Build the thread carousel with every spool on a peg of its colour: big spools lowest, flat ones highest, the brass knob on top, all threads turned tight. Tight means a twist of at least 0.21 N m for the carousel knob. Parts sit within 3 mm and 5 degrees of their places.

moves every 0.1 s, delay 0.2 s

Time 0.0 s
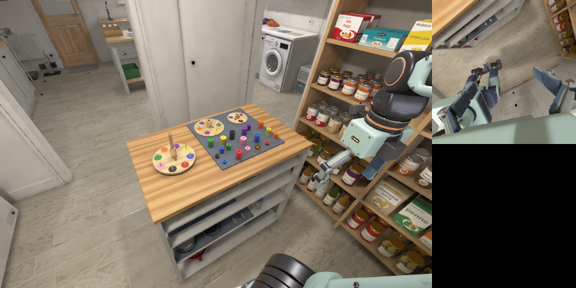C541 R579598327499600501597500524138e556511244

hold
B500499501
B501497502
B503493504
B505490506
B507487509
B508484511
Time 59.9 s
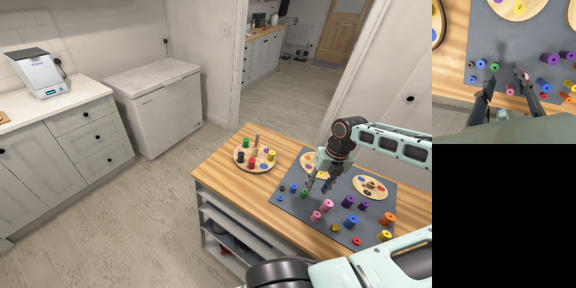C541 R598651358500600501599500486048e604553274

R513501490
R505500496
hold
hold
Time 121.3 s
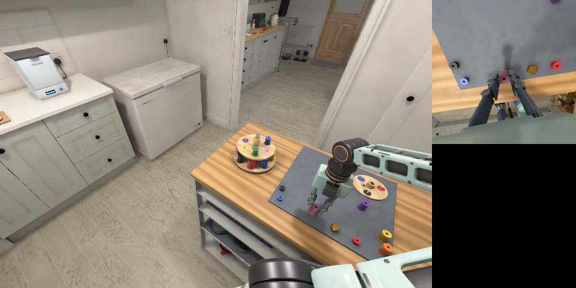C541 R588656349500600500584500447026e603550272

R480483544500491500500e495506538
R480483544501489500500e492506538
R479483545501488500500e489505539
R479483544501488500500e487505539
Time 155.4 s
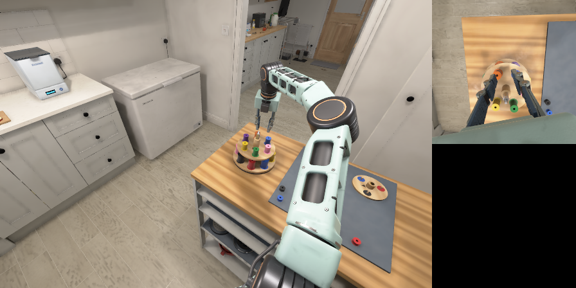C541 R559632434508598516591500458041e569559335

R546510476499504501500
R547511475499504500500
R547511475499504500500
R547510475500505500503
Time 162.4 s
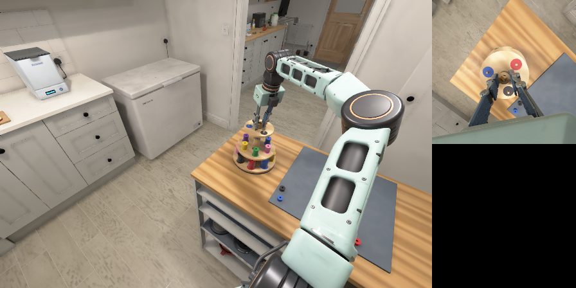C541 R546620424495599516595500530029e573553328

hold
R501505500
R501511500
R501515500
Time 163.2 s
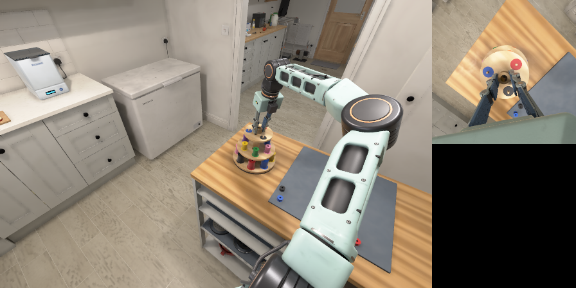C541 R546628424495599516595500530029e575556328

R500515500
R500509500
hold
hold
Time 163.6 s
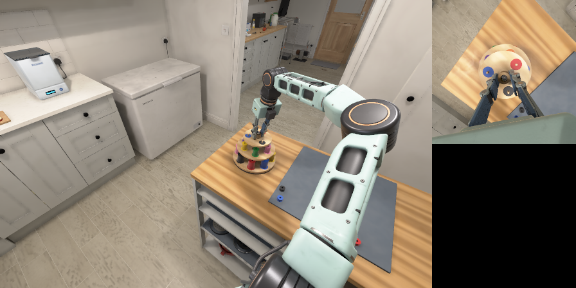C541 R546634424495598517595500530029e576558329

R500501500500500500515
hold
hold
hold
hold
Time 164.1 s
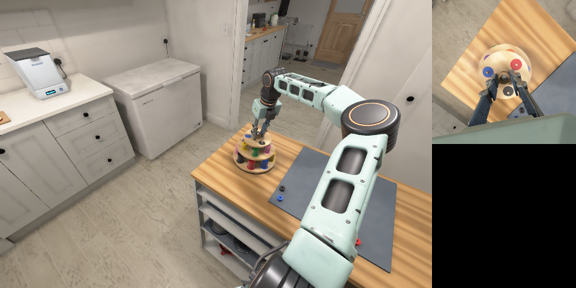C541 R546634424495598517595500530042e576558329

hold
R500497500
R500490500
R501483497
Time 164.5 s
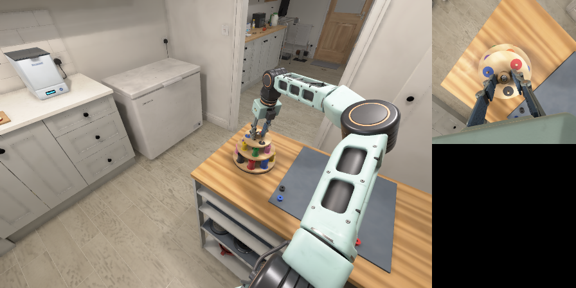C541 R546633424495599516595500530044e576558329

R503479493
R509486484499500500500
R515498471498500499500
R520509462497500499496
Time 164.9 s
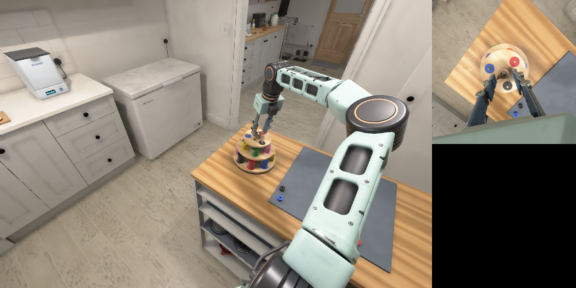C541 R548626421495599516595500530044e577554325

R522514459496500499500e523497472
R521518459495500499496
R521520459494500499500
R521520458494500499500
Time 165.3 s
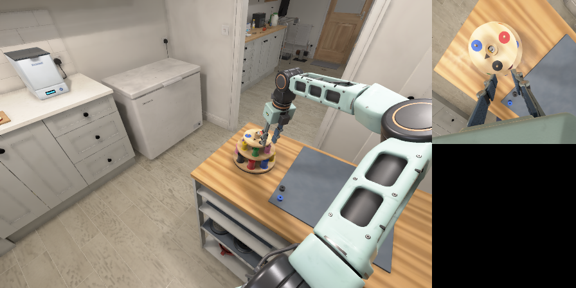C541 R557631403497599512595499530039e587551313

R521520459494500499500
R520522462495500499500
R518526465495500499500
R514531471496500499500
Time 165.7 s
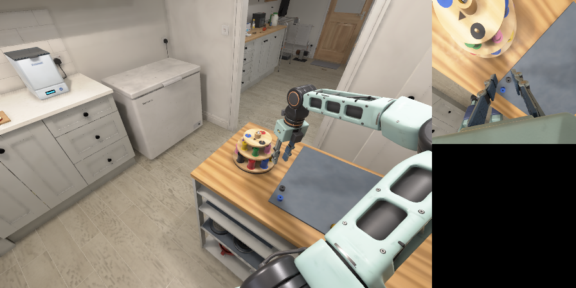C541 R566641385499600504595500530039e593550302

R510537481
R505533491499500500500
R502525496
R500514499
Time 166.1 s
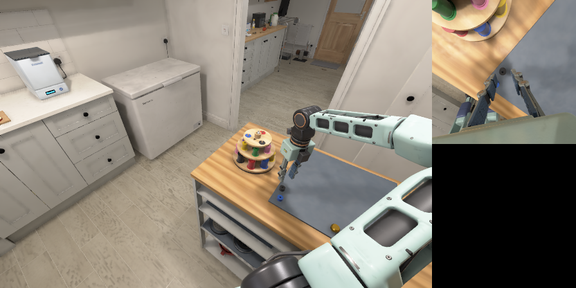C541 R571655376500600501595500530039e597554298

hold
R500501501
hold
hold
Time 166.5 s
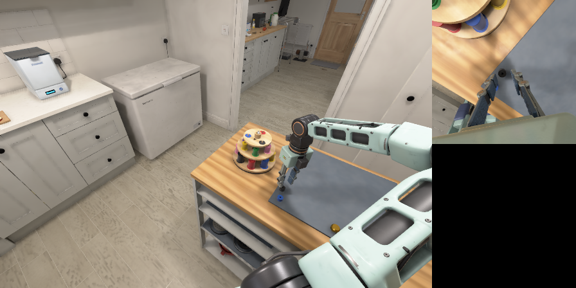C541 R571659376500600500595500530039e598556300

R498507498
R496514497
R496517498
R498517499500500500479
R499512500
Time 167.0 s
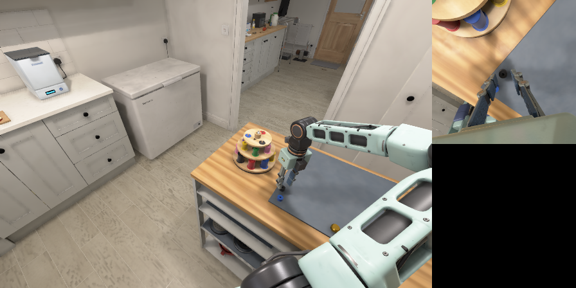C541 R570663376500600500595500530039e598557301

R500505500
hold
hold
R500493500
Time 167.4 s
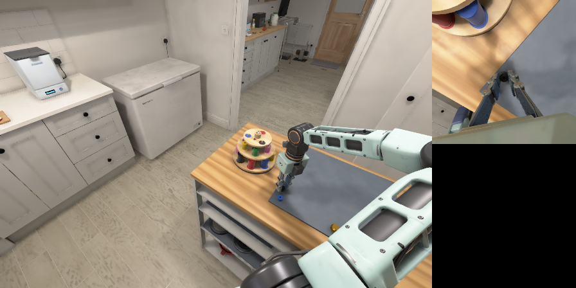C541 R569667376500600500595500530022e599559302

R500484500500500500495
R499473502e498490495
R497465506
R493464514
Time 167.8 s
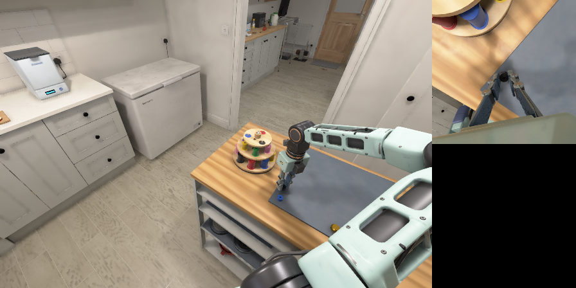C541 R569662375500600500595500530022e598556300

R489467522
R485468531
R482469536
R480470538
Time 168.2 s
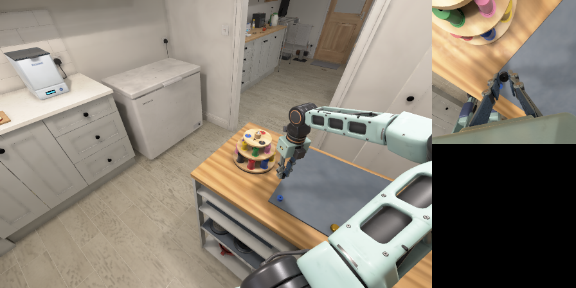C541 R566647383500600500595500530022e593552305

R480471539500500499500
R480472538
R480473538
R483479534
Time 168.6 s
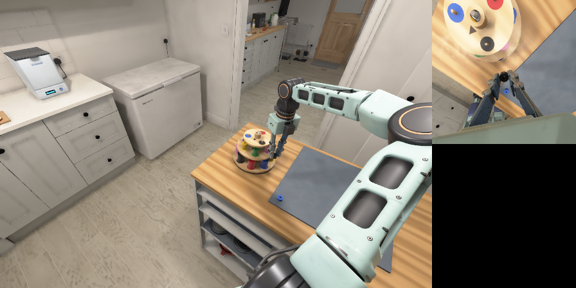C541 R557634400500600499595500530022e582552319

R486487529
R492498517
R497506507
R500506502
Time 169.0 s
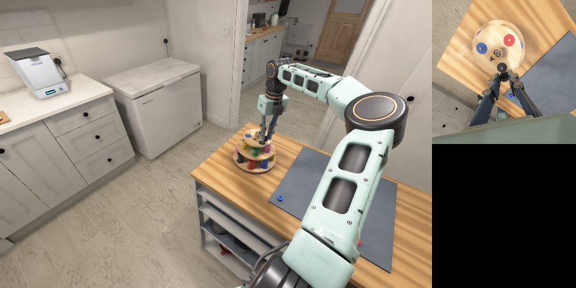C541 R550626413500600499595500530022e572554329

hold
hold
hold
R499505500
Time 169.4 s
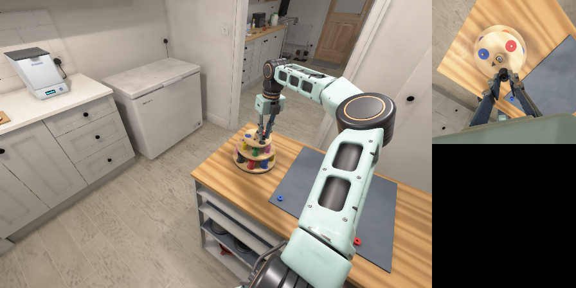C541 R549628414500600500595500530022e573555330

R499511500
R499514500
R500512500
R501507500
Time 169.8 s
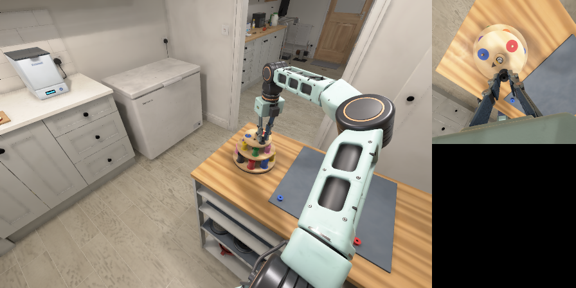C541 R549632414500600500595500530022e573556330

hold
R500501500
hold
R500500500500500500517
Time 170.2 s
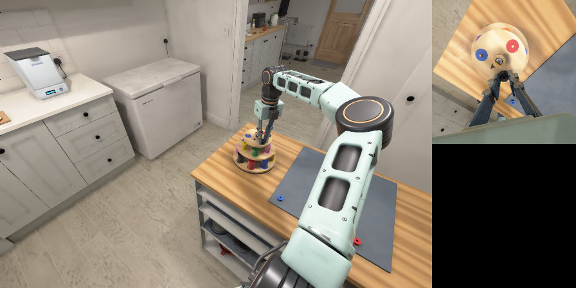C541 R549633414500600500595500530022e573557330

hold
hold
hold
R500499500
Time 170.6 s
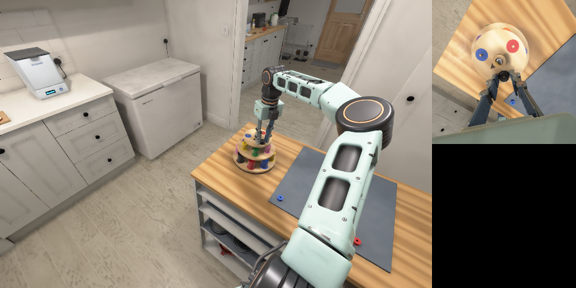C541 R549633414500600500595500530039e573557330

R500493500
R500487499
R502488492
R505494482
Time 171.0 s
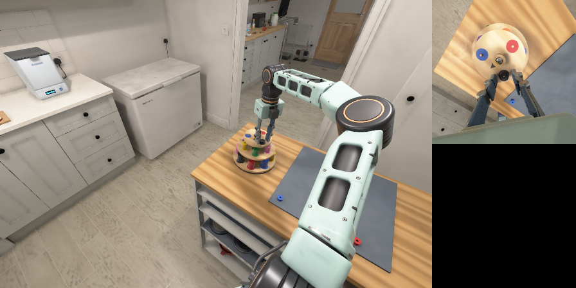C541 R549631414500600500595500530039e573556330

R509506470
R511517462
R512523458
R512525457
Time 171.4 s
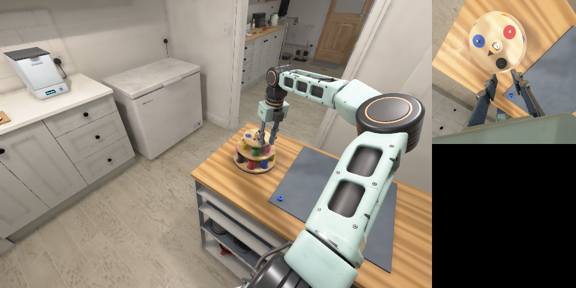C541 R553633402501600500595499530039e581551320

R512527457e524499468
R512526457
R512526458
R512527457
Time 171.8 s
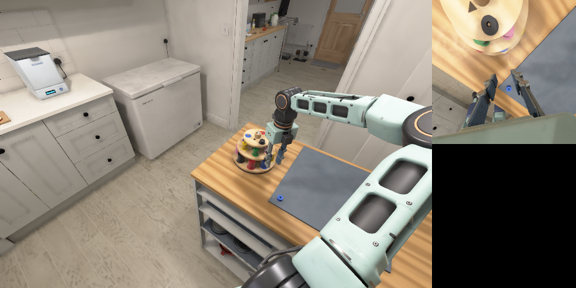C541 R558644383501600501595499530039e591550306

R511526460
R510525466
R507520477
R503514489
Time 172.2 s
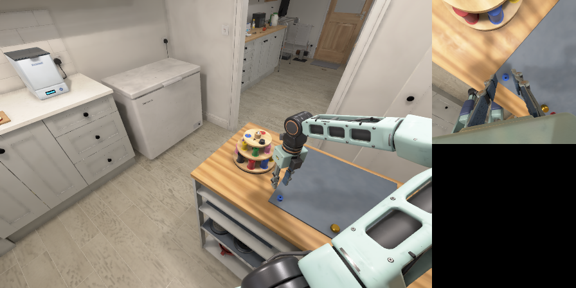C541 R563656366501600500595499530039e597549294

hold
R500502500
hold
hold
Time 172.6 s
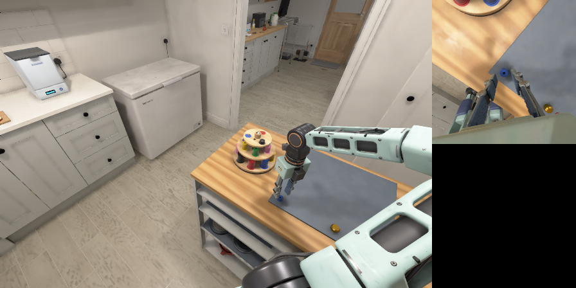C541 R564660363500600500595500530039e598550293

R500507500
R500514499
R500517499
R500516499500500501479
R500511500
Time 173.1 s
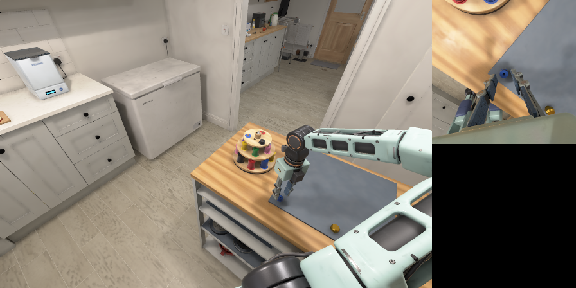C541 R564664363501600500595500530039e599553294

R501505500
hold
hold
R500493500
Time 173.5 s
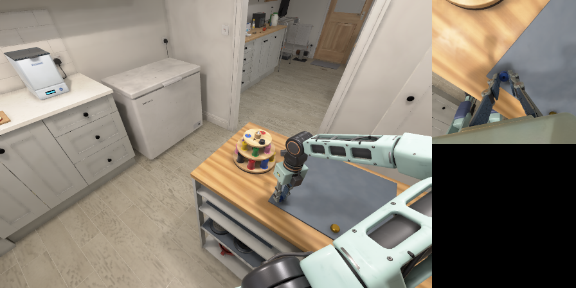C541 R564667363500600500595501530023e599554295

R500484500500500499494
R500473500e497488491
R500466501500500500500
R498462504
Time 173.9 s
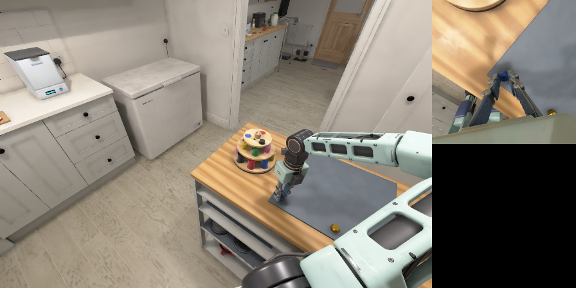C541 R564663363500600500595500530022e598551293

R496463509
R492467519500497500500
R488472528500494500500
R484477537499492500500
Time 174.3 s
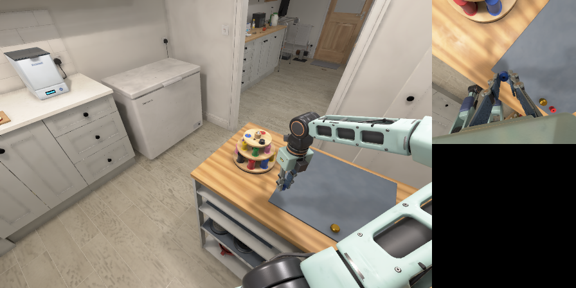C541 R563646366500600500595500531022e595545291

R481481542500491500500
R480482545501489500500
R480483544501488500500
R480484544500487500500
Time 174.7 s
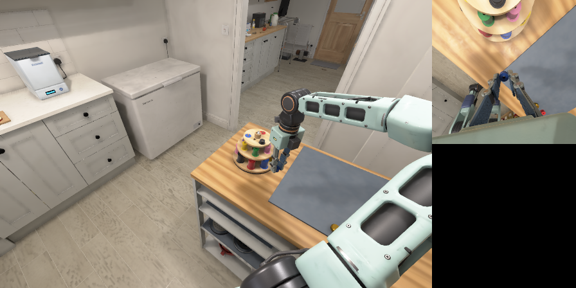C541 R555636382500600499590500543022e589547306

R481484544501487499500
R481484544501488499500
R481484544501488500500
R480486545501489500500
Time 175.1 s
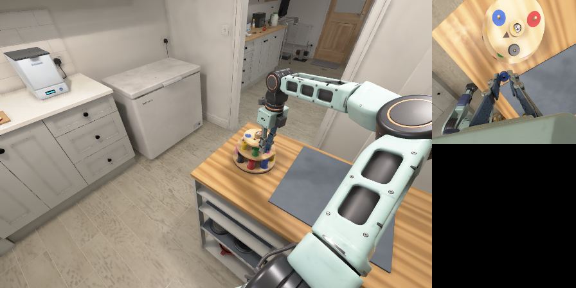C541 R547629402500600499580501560022e578552323

R481488544501491499500
R483495538501493499500
R487504529501495499500
R494510517
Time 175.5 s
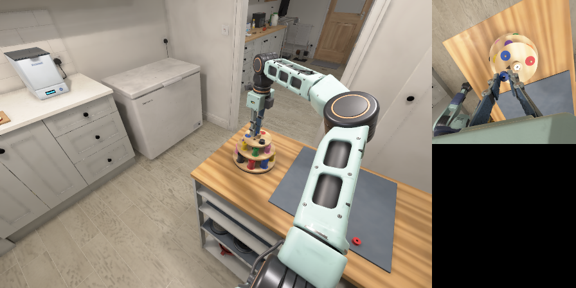C541 R538623421499600499570501572022e561559339

R499513507
R501509501
hold
hold
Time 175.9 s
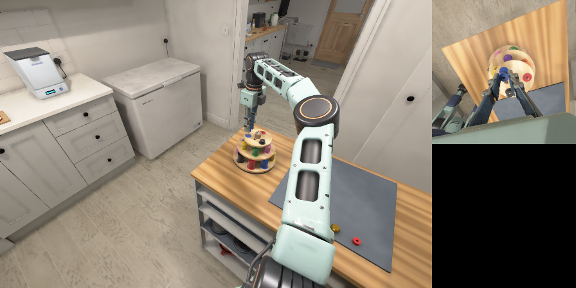C541 R535627427500600499567500574022e557563342

hold
R500506500
R500511499
R500514500
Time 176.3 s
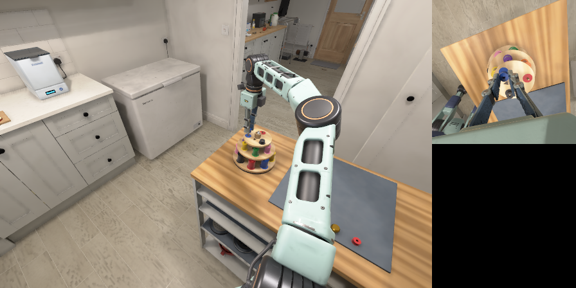C541 R535628427500600500567500574022e557563342

R500513500
R499508500
R500503500
hold
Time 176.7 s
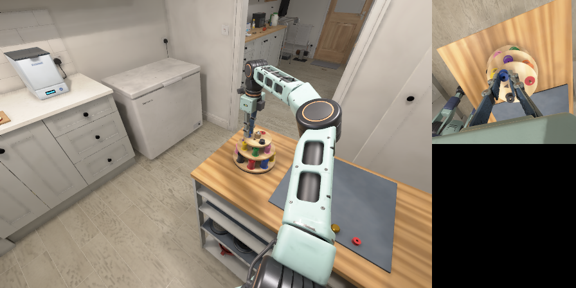C541 R535633427500600499567500574022e558565342

hold
R500500500500500500516
hold
hold
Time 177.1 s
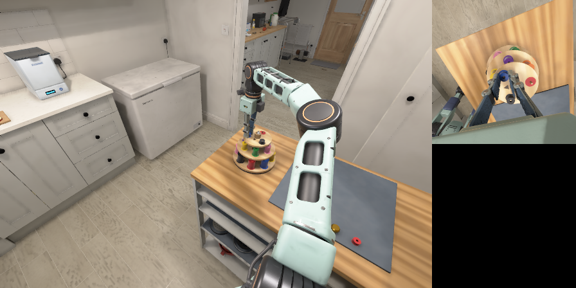C541 R535634427500600500568500574023e559565342

hold
hold
hold
R500496500
R500488500
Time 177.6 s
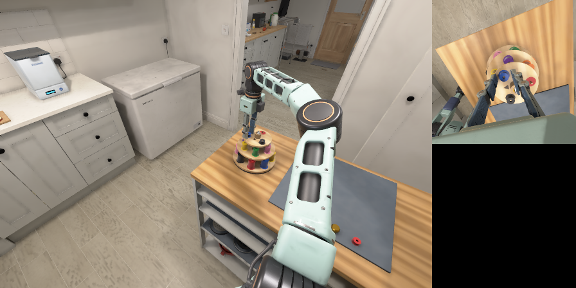C541 R535634427500600500568500574038e559565342

R501479498
R503472495
R510475487500501500500
R519487476500502501500
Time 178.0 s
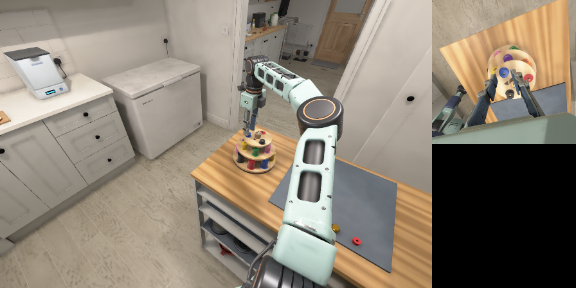C541 R536625426500600500567500574039e558561341

R527500467500504501500
R530508463500506501500
R531513460500508501500
R531515460500509501500e538494462
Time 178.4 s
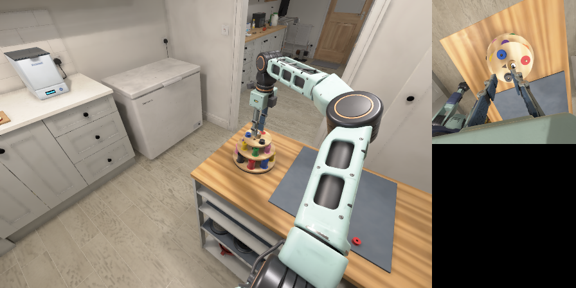C541 R546624413500600501572500570039e573554329

R532515460500509501500
R531515461500510501500
R531515460500510501500
R530515461500510501500
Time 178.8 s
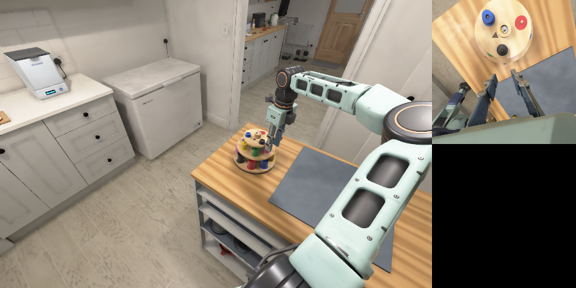C541 R560630395499600502581499559039e588551311

R530515461500511501500
R531515461500512501500
R532515460501512501500
R531514461501511500500e512499459
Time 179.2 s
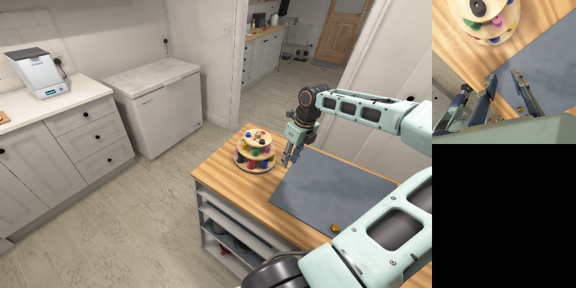C541 R574637378498600504590500544039e597548292

R530514461500511500500
R531515461500512501500
R531515461501512501500
R531515460501511500500
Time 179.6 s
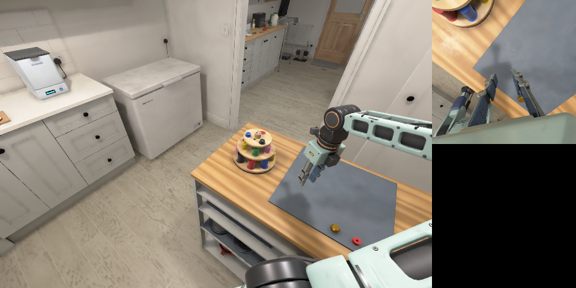C541 R587643361498600506596500528039e601547274

R530514461500510500500
R530515462500510500500e501504464
R531516460500510500500e500506463
R531515460501509500500
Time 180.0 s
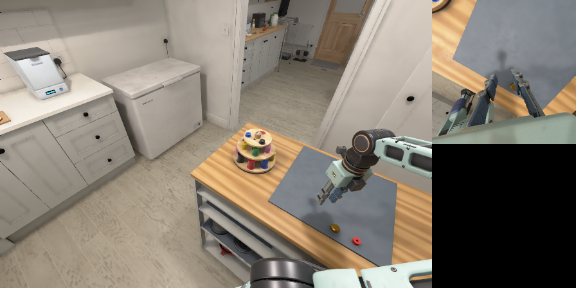C541 R601650343499600507599500511039e602548256

R530514462500507500500
R529514462500506500500
R524512469500505500500
R517508478500504500500
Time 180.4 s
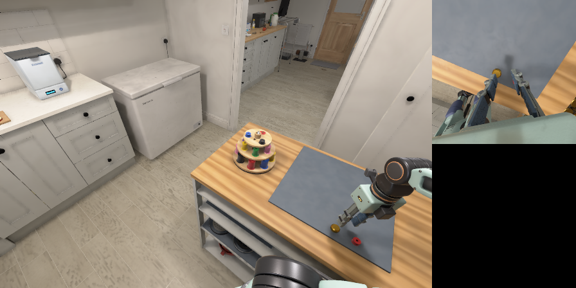C541 R615656326500600509600500499038e600551241

R510505489
R504502496
hold
hold
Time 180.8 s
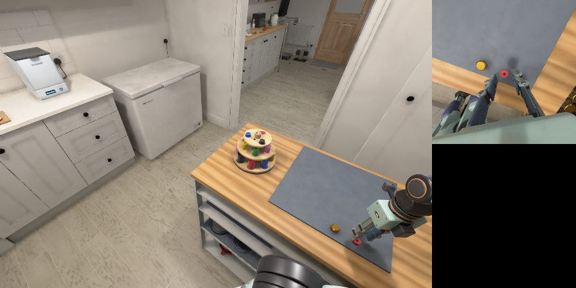C541 R620659320500600509600501496039e600552236

hold
R499507500
R499515499
R500518499
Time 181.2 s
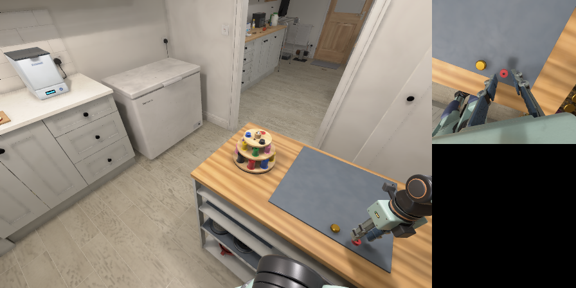C541 R620660320500600509600500496039e600553237

R500516500500500499479
R500511500
R499505500500500500500
R499502500
